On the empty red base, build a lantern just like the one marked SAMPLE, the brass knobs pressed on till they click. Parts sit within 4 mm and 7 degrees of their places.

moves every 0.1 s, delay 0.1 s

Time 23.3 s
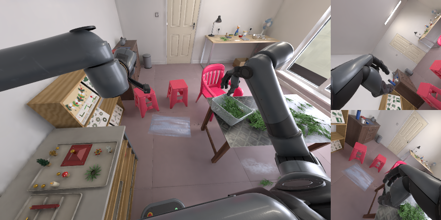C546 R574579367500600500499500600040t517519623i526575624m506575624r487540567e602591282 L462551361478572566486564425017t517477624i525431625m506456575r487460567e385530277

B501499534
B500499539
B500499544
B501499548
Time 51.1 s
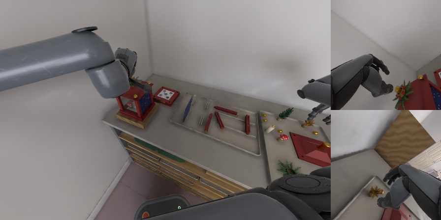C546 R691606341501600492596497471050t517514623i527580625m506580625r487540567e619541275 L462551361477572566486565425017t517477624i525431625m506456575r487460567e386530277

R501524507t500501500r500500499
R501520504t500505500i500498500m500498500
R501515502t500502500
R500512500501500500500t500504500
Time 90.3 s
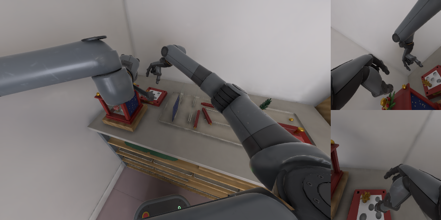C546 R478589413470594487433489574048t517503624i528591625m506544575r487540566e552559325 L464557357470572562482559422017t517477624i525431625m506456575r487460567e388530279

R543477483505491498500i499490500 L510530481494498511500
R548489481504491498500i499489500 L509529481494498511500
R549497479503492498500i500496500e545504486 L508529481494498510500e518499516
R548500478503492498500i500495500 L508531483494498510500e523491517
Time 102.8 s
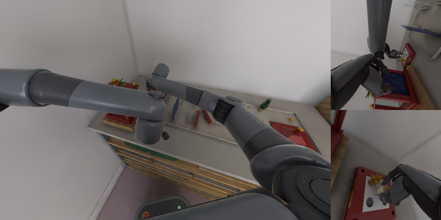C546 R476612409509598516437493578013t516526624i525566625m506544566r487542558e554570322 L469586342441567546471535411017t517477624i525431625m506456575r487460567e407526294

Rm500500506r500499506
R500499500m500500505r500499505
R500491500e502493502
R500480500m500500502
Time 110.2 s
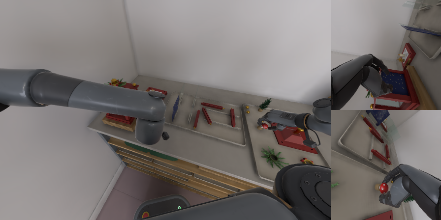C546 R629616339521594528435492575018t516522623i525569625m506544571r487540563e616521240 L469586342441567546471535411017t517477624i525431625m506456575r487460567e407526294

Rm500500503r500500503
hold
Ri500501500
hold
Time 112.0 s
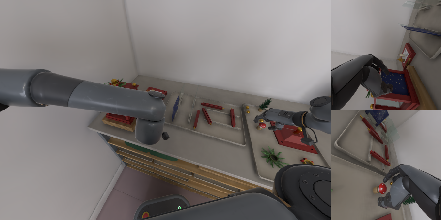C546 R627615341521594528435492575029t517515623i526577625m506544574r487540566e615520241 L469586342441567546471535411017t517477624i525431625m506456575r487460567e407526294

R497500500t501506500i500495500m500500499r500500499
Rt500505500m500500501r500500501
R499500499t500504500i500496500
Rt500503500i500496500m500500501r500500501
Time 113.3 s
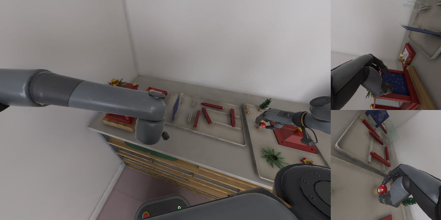C546 R626615341520594528434492575016t517523623i525567625m506544575r487540566e616520241 L469586342441567546471535411017t517477624i525431625m506456575r487460567e407526294

Rm500500497r500500497
Rm500500497r500500497
Rt501506499m500500497r500500497
hold
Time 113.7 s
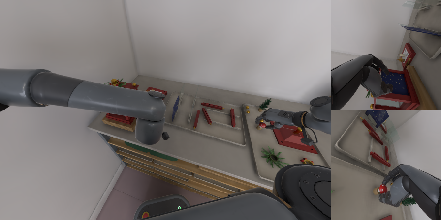C546 R626615341520594528434491575014t517524624i525567625m506544570r487540562e616520241 L469586342441567546471535411017t517477624i525431625m506456575r487460567e407526294

R500498500i499493498m500500497r500501498
R500490500
R500479500
R500466500500497500500m500501498r500501498
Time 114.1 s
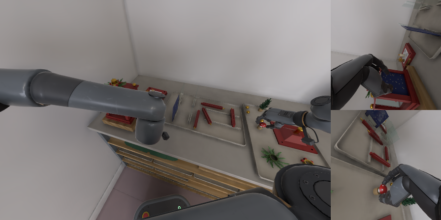C546 R626613341520594528434492575015t516524624i525566625m506544567r487541560e615520240 L469586342441567546471535411017t517477624i525431625m506456575r487460567e407526294

R499456500500495500500
R495450502500493500500
R490449504499492500500
R482451507500491500500
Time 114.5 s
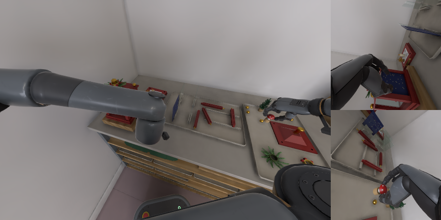C546 R625595341518594529429492570015t516524624i525566625m506545565r487542558e613517234 L469586342441567546471535411017t517477624i525431625m506456575r487460567e407526294

R473456511500490500500
R464465515500490500500
R457476518500490501500
R452486520500491501500
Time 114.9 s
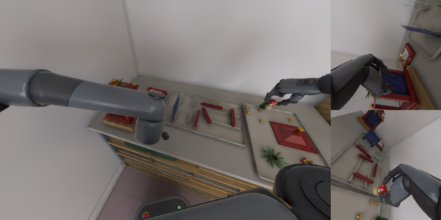C546 R614576346514594531420492559015t516524624i525566625m506545565r487542558e612517233 L469586342441567546471535411017t517477624i525431625m506456575r487460567e407526294

R450494520500492500500
R449498520500492500500
R449500520500493500500
R449500521500493500500
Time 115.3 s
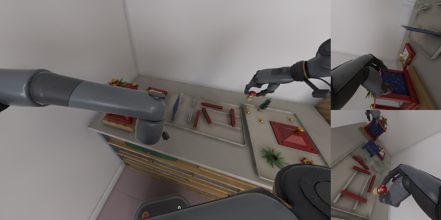C546 R592572354509594532413492549015t516524624i525566625m506545565r487542558e614517242 L469586342441567546471535411017t517477624i525431625m506456575r487460567e407526294

R449500520500493501500
R450500520501493501500
R450500520501492500500
R449500520501492500500
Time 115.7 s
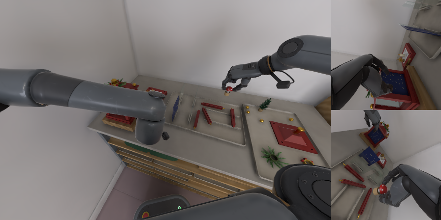C546 R570572363506594533408492539015t516524624i525566625m506545565r487542558e616519256 L469586342441567546471535411017t517477624i525431625m506456575r487460567e407526294

R449500521500493501500
R450500521500493501500
R450499520501493500500
R450499520501493500500
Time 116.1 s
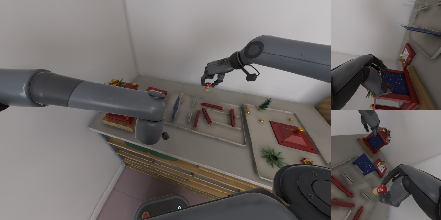C546 R547573372502594533405492529015t516524624i525566625m506545565r487542558e615526275 L469586342441567546471535411017t517477624i525431625m506456575r487460567e407526294

R449499520501493501500e481514544
R449500521501493501500e476511543
R449500521501493500500
R450500520501493500500
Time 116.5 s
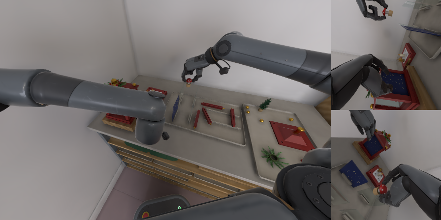C546 R525572381498594533402491518015t516524624i525566625m506545565r487542558e607533295 L469586342441567546471535411017t517477624i525431625m506456575r487460567e407526294

R450500520500493500500
R450503520500492500500
R451507520501492501500e459509531
R453515520501491501500e458510526
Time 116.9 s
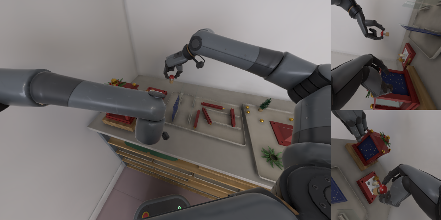C546 R502573390495594532401492507015t516524624i525566625m506545565r487542558e591538312 L469586342441567546471535411017t517477624i525431625m506456575r487460567e407526294

R457523518501491501500
R465536515501491501500
R474544512501490501500
R486550508501491500500
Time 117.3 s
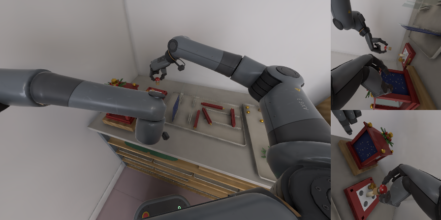C546 R483583398490594532401491493015t516524624i525566625m506545565r487542558e573544322 L469586342441567546471535411017t517477624i525431625m506456575r487460567e408526294

R493550504501493500500e484524503
R498541502500495501500e490517501
R500528500500497501500
R500514500
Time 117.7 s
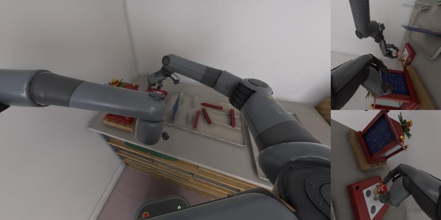C546 R479604400486594530402491482015t516524624i525566625m506545565r487542558e564555324 L469587342441567546471535411017t517477624i525431625m506456575r487460567e407526294

R499504499501499500500
hold
hold
hold
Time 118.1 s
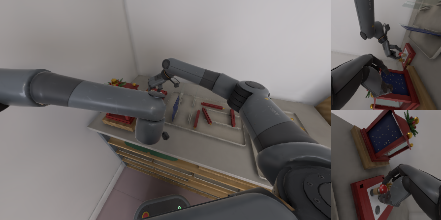C546 R478607400485594531402491480015t516524624i525566625m506545565r487542558e564556324 L469586342441567546471535411017t517477624i525431625m506456575r487460567e407526294

R501503500
R502506499
R502506499
R501505500
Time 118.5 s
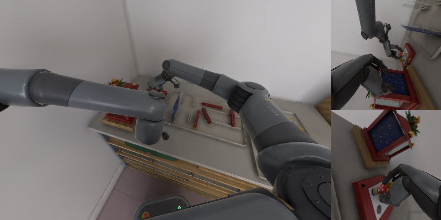C546 R479609400485594531402491480015t516524624i525566625m506545565r487542558e564557324 L469586342441567546471535411017t517477624i525431625m506456575r487460567e407526294

R500505500
R500504500
R500502500
hold
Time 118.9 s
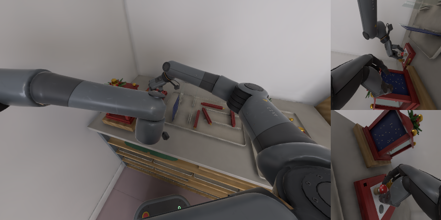C546 R479611400485594531402491480015t516524624i525566625m506545565r487542558e564558323 L469586342441567546471535411017t517477624i525431625m506456575r487460567e407526294

hold
hold
Rt502507499
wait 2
R500501500t501504499i500497499
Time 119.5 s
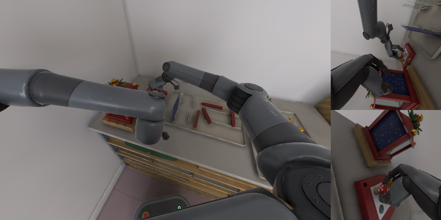C546 R479611400485594531402491480015t517524624i525566625m506545565r487542558e564558323 L469586342441567546471535411017t517477624i525431625m506456575r487460567e407526294

R500503500t499500500i500499500
Rt500499500i500501500
Rt500498500i500502500
Rt500498500i500502500
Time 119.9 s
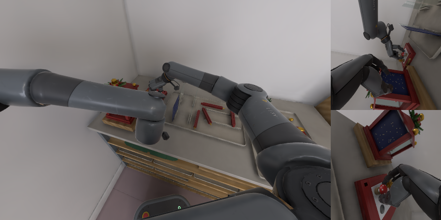C546 R479612400485594531402491480017t516523624i525568625m506545565r487542558e564558323 L469586342441567546471535411017t517477624i525431625m506456575r487460567e407526294

Rt500497500i500503500
Rt500495500i500506500m500499504r500499503
Rt500497500m500500506r500499505
Rm500500506r500498506
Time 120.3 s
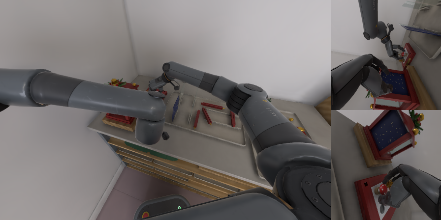C546 R479612400485594531402491480023t516519624i526572625m506544567r487541559e564558323 L469586342441567546471535411017t517477624i525431625m506456575r487460567e407526294

R500498499m500500506r500499505
R500490499r500500504
R500479500t500499500i500501500r500500503
R502466499499499499500m500500501
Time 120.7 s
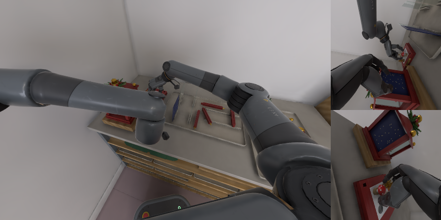C546 R479609400485594531402491480025t516518624i526574625m506544574r487540565e564558323 L469586342441567546471535411017t517477624i525431625m506456575r487460567e407526294

R505457498498498498500e501479502
R512452495498497498500e506476501
R520453491498496499500e515477498
R531460486497495499500
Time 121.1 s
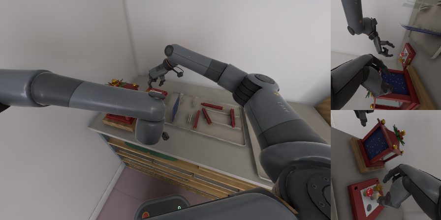C546 R483591398486595528403493477026t516518624i526575625m506544574r487540566e566550324 L469587342441567546471535411017t517477624i525431625m506456575r487460567e408526294

R541470483497496498500 L501499500
R547480480497496498500
R549490478497496498500
R550497477498496498500e538495479
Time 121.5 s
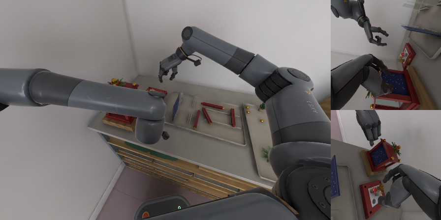C546 R501578390487596524404494471026t516517624i526575625m506544574r487540566e579543319 L469586342441567546471535411017t517477624i525431625m506456575r487460567e407526294

R550500477498497498500e537494476
R550500478497497499500e533495475
R550501478497497499500e529496476
R550501478497497498500e527492473
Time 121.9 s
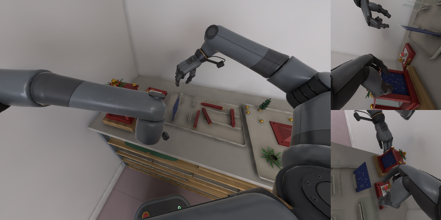C546 R522578381487597521406495467026t516517624i526575625m506544574r487540567e595542309 L469586342441567546471535411017t517477624i525431625m506456575r487460567e407526294

R550501477497496498500
R550501477497496499500
R550501476498497499500
R550502475498497498500
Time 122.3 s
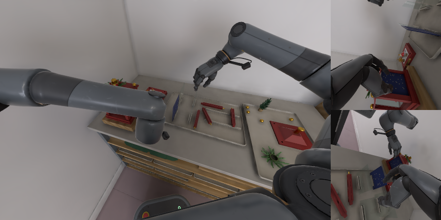C546 R544578371488598517407495463026t516517624i526575625m506544574r487540567e606538297 L469586342441567546471535411017t517477624i525431625m506456575r487460567e407526294

R549502473497497498500
R547503471497497498500
R545504469497496498500
R544505467497496498500
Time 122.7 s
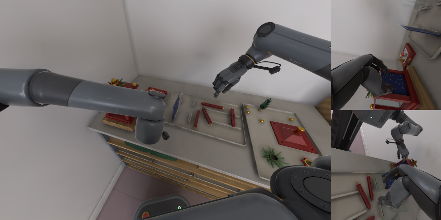C546 R565578359490598514409497459026t516517624i526575625m506544574r487540567e614533283 L469586342441567546471535411017t517477624i525431625m506456575r487460567e407526294

R543505466497497499500
R541506463498497499500
R539507462498497498500
R536507460497497498500
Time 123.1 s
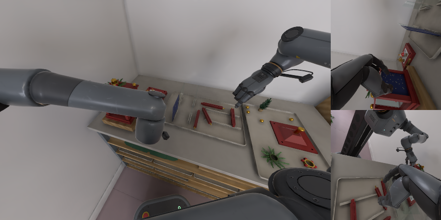C546 R583581343491599511411497455026t516517624i526575625m506544574r487540567e616524268 L469586342441567546471535411017t517477624i525431625m506456575r487460567e407526294

R535507459497497499500
R535508459497497499500
R535508459498497498500
R535507459498496498500e493487476
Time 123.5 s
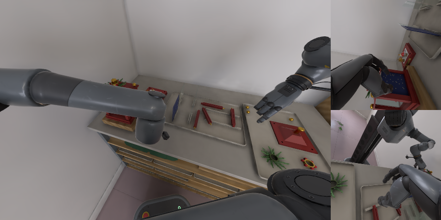C546 R599584325492599508413497451026t516517624i526575625m506544574r487540567e614515255 L469586342441567546471535411017t517477624i525431625m506456575r487460567e407526294

R535507459497496498500
R534508459497497498500
R535508459497497498500
R535507459498497498500
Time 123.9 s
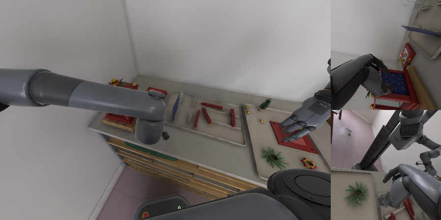C546 R614588307495600504416498447026t516517624i526575625m506544574r487540567e610510246 L469586342441567546471535411017t517477624i525431625m506456575r487460567e407526294

R535507459498497499500
R535507459498497499500
R534508460498497498500
R533512461497497498500
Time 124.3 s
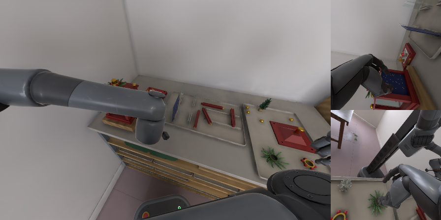C546 R630591289496600502418498443026t516517624i526575625m506544574r487540567e607506240 L469586342441567546471535411017t517477624i525431625m506456575r487460567e407526294

R529517466497497498500
R519521478498497498500
R509522491
R502514498499499499500
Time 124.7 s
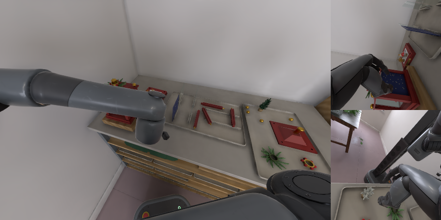C546 R640599276498600499420498439026t516517624i526575625m506544574r487540567e607507240 L469586342441567546471535411017t517477624i525431625m506456575r487460567e407526294

L499500500
hold
hold
R500500500
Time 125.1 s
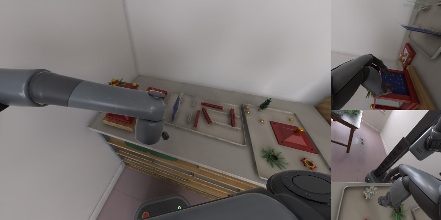C546 R640601276499600498421498439026t516517624i526575625m506544574r487540567e608507241 L469586342441567546471535411017t517477624i525431625m506456575r487460567e407526294

hold
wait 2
R504505496
R509512492
R510516491
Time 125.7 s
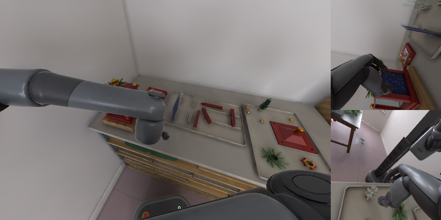C546 R642602275499600498421498439026t516517624i526575625m506544574r487540567e609508241 L469586342441567546471535411017t517477624i525431625m506456575r487460567e407526294

R509516492t501503500i500496500 L501500500
R505513496500499500500t501504499i500496499 L500500500
R501510499t501508499i500493499m500500497r500500497
R499506500t500501500i500499500m500500501r500500501
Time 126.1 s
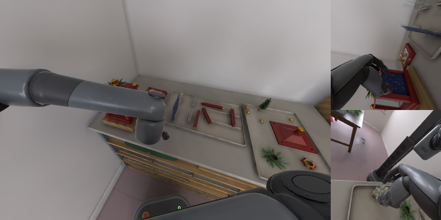C546 R645609273498600498421497438021t517520623i526572625m506544574r487540566e611510244 L469586342441567546471535411017t517477624i525431625m506456575r487460567e407526294

R499502500t500502500i500496500m500500499r500500499
Rt499498501i500501501m500500502r500500502
Rt500501500i500498500
Rt500504500i500495500r500500501
Rt500505500
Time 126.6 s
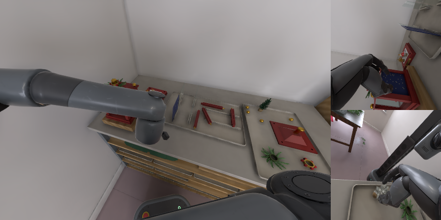C546 R645610273499600498421497438018t517522624i526569625m506544575r487540567e611511245 L469586342441567546471535411017t517477624i525431625m506456575r487460567e407526294

Ri500495500
Rt500504500i500495500
Rt500504500i500495500
Rt500504500i500495500
